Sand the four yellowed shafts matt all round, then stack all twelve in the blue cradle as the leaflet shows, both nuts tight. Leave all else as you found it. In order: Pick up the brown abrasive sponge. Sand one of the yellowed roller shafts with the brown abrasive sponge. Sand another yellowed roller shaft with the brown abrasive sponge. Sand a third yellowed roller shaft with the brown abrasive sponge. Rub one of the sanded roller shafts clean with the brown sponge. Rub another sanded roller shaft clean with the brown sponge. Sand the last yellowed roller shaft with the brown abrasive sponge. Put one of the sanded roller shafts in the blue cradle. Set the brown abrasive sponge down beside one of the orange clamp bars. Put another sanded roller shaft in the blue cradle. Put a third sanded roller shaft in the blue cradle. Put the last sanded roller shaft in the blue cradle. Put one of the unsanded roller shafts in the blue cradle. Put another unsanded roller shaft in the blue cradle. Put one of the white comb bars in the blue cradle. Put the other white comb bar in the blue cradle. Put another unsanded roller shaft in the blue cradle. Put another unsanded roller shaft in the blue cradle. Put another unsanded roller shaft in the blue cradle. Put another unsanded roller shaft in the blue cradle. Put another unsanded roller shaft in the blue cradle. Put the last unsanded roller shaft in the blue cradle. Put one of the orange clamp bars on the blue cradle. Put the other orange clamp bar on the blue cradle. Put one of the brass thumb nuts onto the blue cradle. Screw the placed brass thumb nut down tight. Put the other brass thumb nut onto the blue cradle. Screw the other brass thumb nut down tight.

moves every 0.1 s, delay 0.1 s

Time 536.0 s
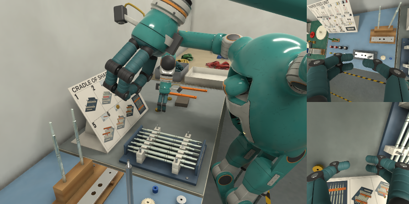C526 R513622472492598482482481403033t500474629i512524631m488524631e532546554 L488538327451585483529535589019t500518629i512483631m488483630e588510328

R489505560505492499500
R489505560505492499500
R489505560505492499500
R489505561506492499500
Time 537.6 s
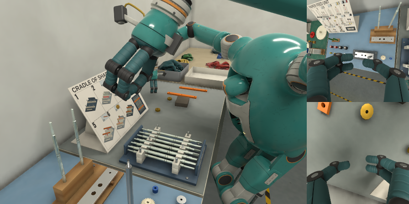C526 R500628543500600500515500401033t500474629i512524631m488524631e558538577 L488538327451585483529535589019t500518629i512483631m488483630e588510328

B500502497
B502506487
B504513473
B506519459
B507525448
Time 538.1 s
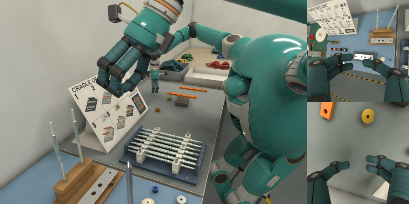C526 R504628546500600500509500400033t500474629i512524631m488524631e567538577 L481538332450585485534535587019t500518629i512483631m488483630e578510326

B509529439
B510532432
B511533428
B511534427
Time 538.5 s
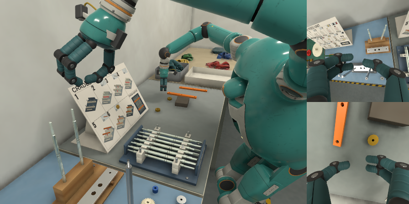C526 R519628552500600500493500400033t500474629i512524631m488524631e584538574 L461538345448585494547535581019t500518629i512483631m488483630e558510324

R500500500 B510532430
B509530436
B508526444
B507521454
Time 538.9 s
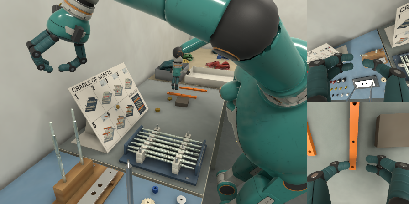C526 R542628558500600500470500405033t500474629i512524631m488524631e612538563 L437539369448585506565535568019t500518629i512483631m488483630e524510327

B505515467
B502509481
hold
hold
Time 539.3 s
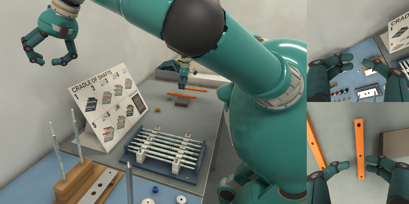C526 R550628558500600500462500408033t500474629i512524631m488524631e619538559 L429539380449585510571535562019t500518629i512483631m488483630e515510329

hold
hold
hold
hold
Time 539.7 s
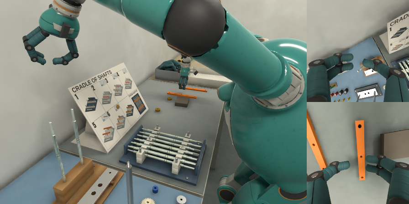C526 R550628559500600500462500408033t500474629i512524631m488524631e618538559 L430539380449585510570535562019t500518629i512483631m488483630e516510329

hold
hold
hold
R499504499
R498509499
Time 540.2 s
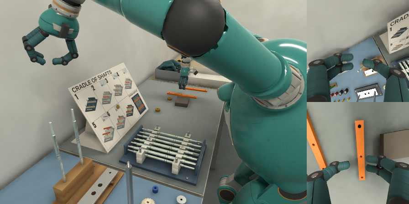C526 R550628559500600500462500408033t500474629i512524631m488524631e618538559 L430538380449585510570535562019t500518629i512483631m488483630e516510329

R497517498500499500500
R495523497
R495524497500499500500
R497521499
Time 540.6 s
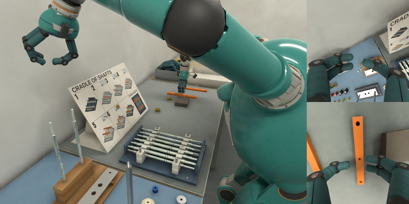C526 R548636557500600500463500407033t500474629i512524631m488524631e614543559 L430539380449585510570535562019t500518629i512483631m488483630e516510329

R499515500
R500510500
R500505500
hold
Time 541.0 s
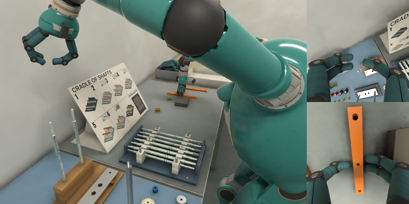C526 R548642557500600500463500407033t500474629i512524630m488524630e612545559 L430538380449585510570535562019t500518629i512483631m488483630e516510329

Rt500505500i500496500m500496500
Rt500506500i500495500m500495500
hold
Rt500503500i500495500m500495500
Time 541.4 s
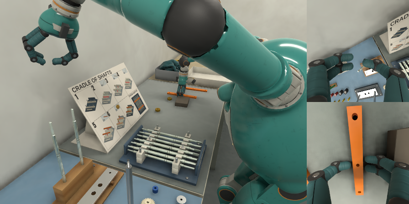C526 R548642557500600500463500407025t500479629i512521630m488521630e612545559 L430539380449585510570535562019t500518629i512483631m488483630e516510329

Rt500502500i500496500m500495500
Ri500496500
Rt500498500i500499500m500500501
Rt500505497i500495498m500495498
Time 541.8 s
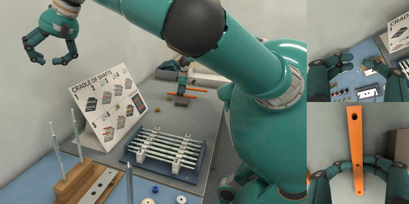C526 R548642557500600500463500407020t500480630i512517630m488517630e612545559 L430539380449585510570535562019t500518629i512483631m488483630e516510329

Rt500513493i500490495m500490495
Rt500519488i500485492m500485491
Rt500517489m500486492
Rt500518489i500484492m500484492
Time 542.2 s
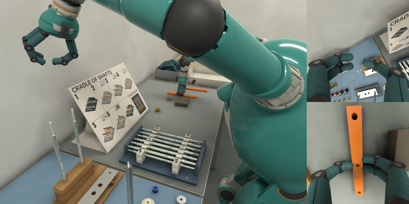C526 R548642557500600500463500407016t500482628i512516630m488516630e612545559 L430538380449585510570535562019t500518629i512483631m488483630e516510329

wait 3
R500497500
R500494500
R500486500
R499478497500501500500
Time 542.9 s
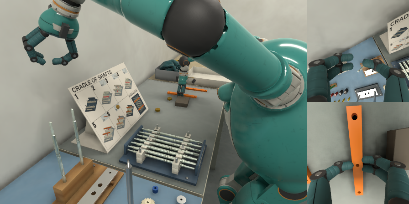C526 R548640557500600500463500407016t500482629i512516630m488516630e613544559 L430539380449585510570535562019t500518629i512483631m488483630e516510329

R494470484500505500500
R489465470500509500500
R485464460500512500500
R482464455499515500500e484488497
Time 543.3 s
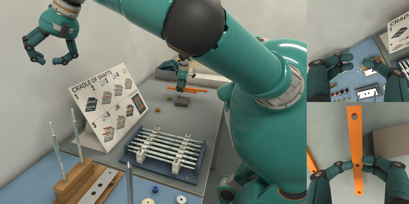C526 R546629551500600500457500410016t500482629i512516630m488516630e614540559 L430538380449585510570535562019t500518629i512483631m488483630e516510329

R481465452499516500500
R482467452499515500500
R482473450499516500500
R481478448499517500500
